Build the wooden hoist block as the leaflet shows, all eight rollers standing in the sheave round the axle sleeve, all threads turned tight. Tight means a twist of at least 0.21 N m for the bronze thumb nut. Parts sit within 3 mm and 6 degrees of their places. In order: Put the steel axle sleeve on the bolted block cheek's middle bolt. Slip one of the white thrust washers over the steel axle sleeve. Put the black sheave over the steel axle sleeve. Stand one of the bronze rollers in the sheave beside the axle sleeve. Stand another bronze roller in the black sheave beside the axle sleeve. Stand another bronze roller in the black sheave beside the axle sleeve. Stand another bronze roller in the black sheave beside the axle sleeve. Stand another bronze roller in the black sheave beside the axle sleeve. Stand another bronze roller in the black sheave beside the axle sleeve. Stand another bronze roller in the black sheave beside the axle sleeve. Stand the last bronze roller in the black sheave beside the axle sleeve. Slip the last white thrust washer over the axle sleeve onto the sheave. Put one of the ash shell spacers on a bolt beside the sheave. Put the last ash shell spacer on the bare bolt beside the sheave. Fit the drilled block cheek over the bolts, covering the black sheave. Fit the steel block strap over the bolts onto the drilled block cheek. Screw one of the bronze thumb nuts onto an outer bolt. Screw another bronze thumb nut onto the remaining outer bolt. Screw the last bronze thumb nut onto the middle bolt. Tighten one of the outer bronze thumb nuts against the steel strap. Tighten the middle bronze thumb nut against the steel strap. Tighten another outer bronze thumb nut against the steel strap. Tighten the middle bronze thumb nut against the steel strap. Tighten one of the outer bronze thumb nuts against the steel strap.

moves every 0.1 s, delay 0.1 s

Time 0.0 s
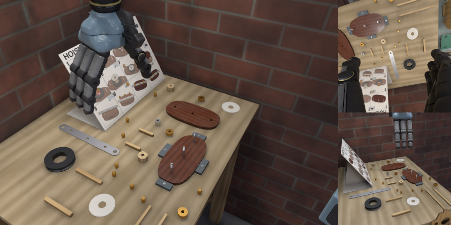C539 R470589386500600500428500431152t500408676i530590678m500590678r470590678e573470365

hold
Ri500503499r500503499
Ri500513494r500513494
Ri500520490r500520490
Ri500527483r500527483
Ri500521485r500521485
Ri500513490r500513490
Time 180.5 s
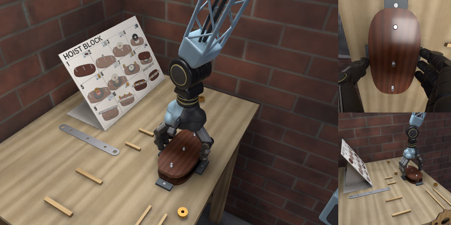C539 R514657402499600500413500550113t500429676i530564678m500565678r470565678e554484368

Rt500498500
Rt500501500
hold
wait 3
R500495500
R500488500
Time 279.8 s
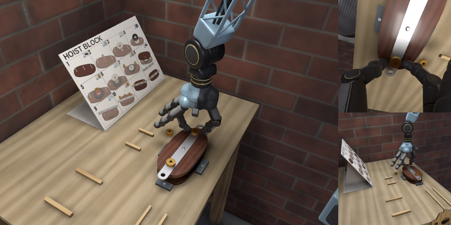C539 R524652419500600500400500504033t500471676i530623659m500527678r470624657e563481379

R498500499500443500500
R499499500500443500500
R500499501500444500500
R500500500500444500500
R499501499500443499500e514502521
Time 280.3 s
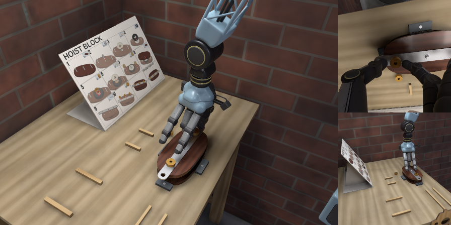C539 R524651419500600500451500413033t500471676i530623659m500527678r470624657e571480391

R500500500500443499500
R500500499500443500500e516502521
R500500499499454500500
R500500500499477500500
hold
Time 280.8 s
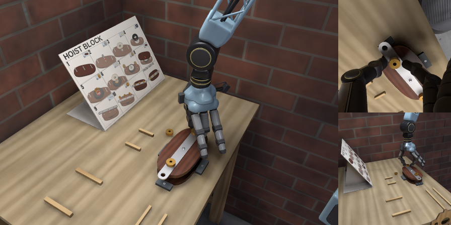C539 R524651419501600500545500411033t500471676i530623659m500527678r470624657e578482401

hold
hold
R500500500
hold
R500501499
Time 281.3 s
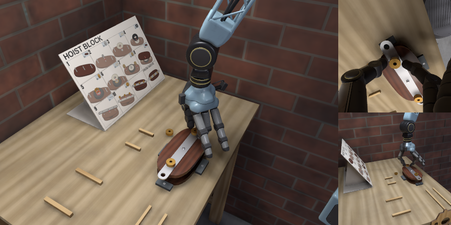C539 R524651419500600500546500411033t500471676i530623659m500527678r470624657e578482401

R500501500
hold
hold
hold
R500500500500501500500t500503500i500502498m500497500
R500500500500502500500t500505500m500496500
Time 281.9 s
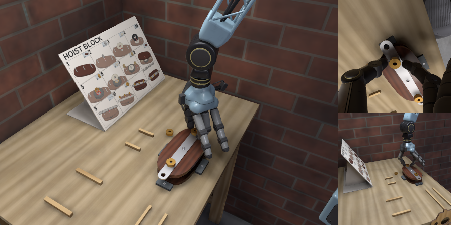C539 R524652419500600500545500411032t500472676i530623659m500527678r470624657e578482401

R500500500500503500500t500505500m500496500
R500500500500505500500t500505500m500496500
R500500500500512500500t500501500m500499500
R500500500500521500500t500503499i500502498m500495499r500498502
R500500500500537500500t500506498i500498501m500490497r500495505
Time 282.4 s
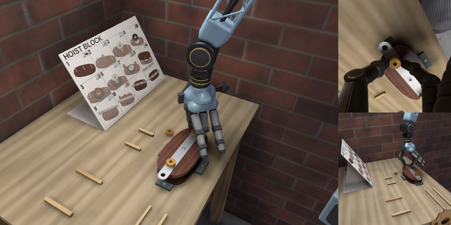C539 R524652419500600500526500404025t500475676i530622660m500524678r470624657e576482399

R500499500501550500500t500508497i500494505m500488496r500493506e484497477
R500499500501556500500i500492506r500492506
R501499501500557500500t500508498i500494504m500488496r500492506e484498476
R501499501500557501500i500496503r500492506
R501499501500557500500i500499500r500492505
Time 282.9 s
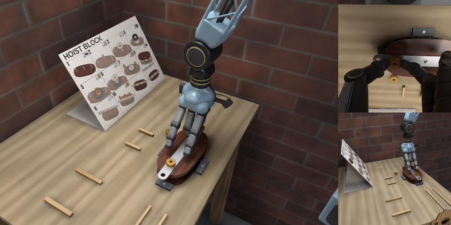C539 R524652419500600500430500429022t500477676i530607671m500523678r470613666e568481387

R501499500500557500500r500492505
R501499500500556500500i500501499r500492505
R501499500500556500500i500494503r500492505
R501499500500556500500i500493504m500487496r500492504e482504474
R501499500500556500500
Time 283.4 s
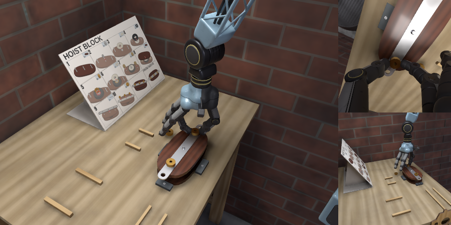C539 R524652419500600499404500529022t500477676i530603672m500523678r470600674e560482375

R501499500500555500500i500494503r500497501
R501499500500553500500t500507497r500496501
R501499500501551500500
R500499499500551500500i500497501r500498501
R500499499500550500500e483509475
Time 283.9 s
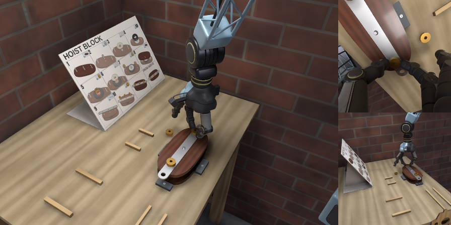C539 R524652418500600499476501597022t500477676i530597675m500522678r470594676e552485363

R500499500500549500500
R500499499500548500500
R500499499500547500500
R500499499500546500500e485512476
R499499499500545500500
